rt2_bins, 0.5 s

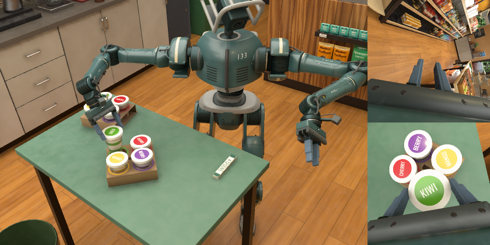R 403 -446 166, 24 44 -87, 88 -47 0, 87. L 589 307 238, 91 -1 -42, 31 -66 69, 24. Base. Camera 1524 92 1048, -80 -17 -58, -16 98 -6

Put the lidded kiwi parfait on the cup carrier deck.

0 132 135 92 128 128 128 63 128 128 128 128 128 128 199 128 128 128
